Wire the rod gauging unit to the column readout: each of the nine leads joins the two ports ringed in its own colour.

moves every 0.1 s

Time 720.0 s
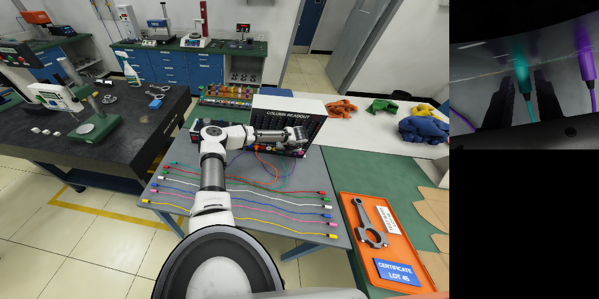C547 R584660390508591541598500481024e493591340

hold
hold
R499491494500498500500
R496482488500495500500
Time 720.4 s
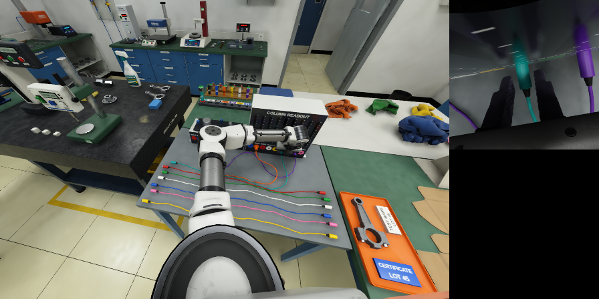C547 R583658388507591541599500483024e492591340

R486472482500490500500e488484500
R475468479500487500500e482481499
R461476484500485500500e471483496
R448489491500484501500
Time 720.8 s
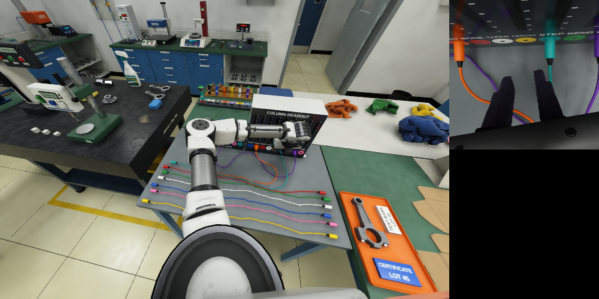C547 R570647381499591542600500503024e484583340

R442498497500485501500
R441500499500485500500e459499487
R441501500499485500500e460498485
R442501500499486500500e461497483
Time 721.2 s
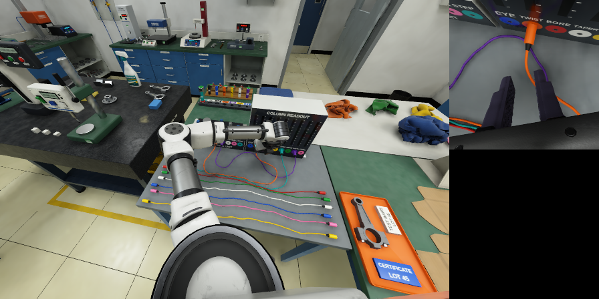C547 R545647380490591541597500524024e466583334

R442502499500486500500e462497481
R442501499500485501500
R442501499500485501500
R442501499500486500500e466498476
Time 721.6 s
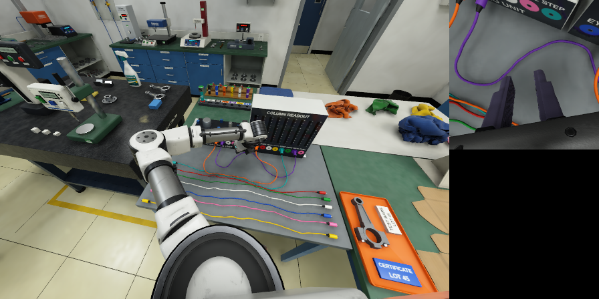C547 R520648380481591538590500545024e450582325

R442501499500486500500e467497474
R442500499500485500500e470497474
R443501499500485500500e473499474
R443502499500486501500e475498474
